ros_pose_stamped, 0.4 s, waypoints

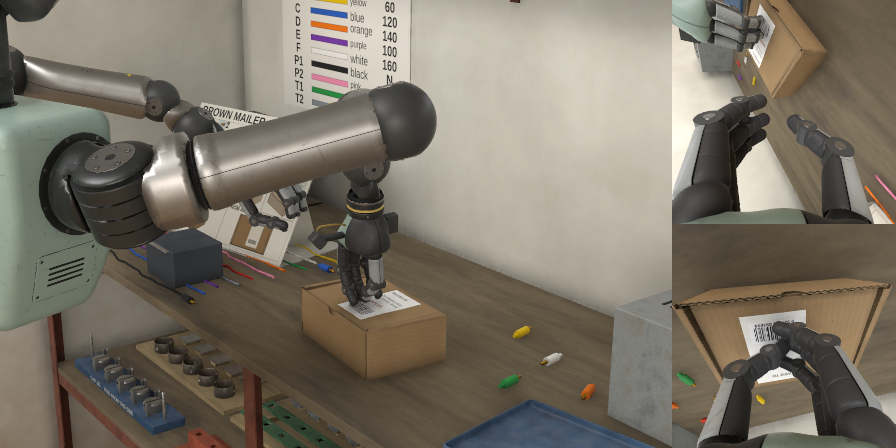R 553 -246 954, 12 10 -99, 38 92 14, 0, tips 0 -2 143, 23 -3 144, 0 10 148, -23 -3 144. L 612 -22 1026, 17 -75 -63, -14 62 -77, 19, tips 0 13 145, 23 -28 147, 0 -24 146, -23 -28 146. Base. Camera -782 -1252 1591, 75 60 -30, 62 -78 -1
right_pose: {position: {x: 0.5527, y: -0.2459, z: 0.9538}, orientation: {x: 0.195, y: 0.978, z: 0.060, w: 0.050}}
right_gripper: {position: 0.0000}
right_thumb: {thumb_x: 0.0000, thumb_y: -0.0020, thumb_z: 0.1426}
right_index: {index_x: 0.0230, index_y: -0.0029, index_z: 0.1439}
right_middle: {middle_x: 0.0000, middle_y: 0.0099, middle_z: 0.1483}
right_ring: {ring_x: -0.0230, ring_y: -0.0029, ring_z: 0.1437}
left_pose: {position: {x: 0.6125, y: -0.0223, z: 1.0262}, orientation: {x: -0.100, y: 0.899, z: -0.425, w: 0.045}}
left_gripper: {position: 0.0195}
left_thumb: {thumb_x: 0.0000, thumb_y: 0.0128, thumb_z: 0.1446}
left_index: {index_x: 0.0230, index_y: -0.0280, index_z: 0.1468}
left_middle: {middle_x: 0.0000, middle_y: -0.0244, middle_z: 0.1465}
left_ring: {ring_x: -0.0230, ring_y: -0.0283, ring_z: 0.1463}
base: {forward: 0.0000, left: 0.0000, turn_left: 0.000}

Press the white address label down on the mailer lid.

right_pose: {position: {x: 0.5516, y: -0.2459, z: 0.9410}, orientation: {x: 0.195, y: 0.978, z: 0.060, w: 0.049}}
right_gripper: {position: 0.0003}
right_thumb: {thumb_x: 0.0000, thumb_y: -0.0003, thumb_z: 0.1412}
right_index: {index_x: 0.0230, index_y: 0.0003, index_z: 0.1454}
right_middle: {middle_x: 0.0000, middle_y: 0.0015, middle_z: 0.1453}
right_ring: {ring_x: -0.0230, ring_y: -0.0004, ring_z: 0.1455}
left_pose: {position: {x: 0.6119, y: -0.0219, z: 1.0263}, orientation: {x: -0.100, y: 0.898, z: -0.425, w: 0.045}}
left_gripper: {position: 0.0192}
left_thumb: {thumb_x: 0.0000, thumb_y: 0.0126, thumb_z: 0.1446}
left_index: {index_x: 0.0230, index_y: -0.0279, index_z: 0.1468}
left_middle: {middle_x: 0.0000, middle_y: -0.0235, middle_z: 0.1459}
left_ring: {ring_x: -0.0230, ring_y: -0.0282, ring_z: 0.1463}
base: {forward: 0.0000, left: 0.0001, turn_left: 0.000}
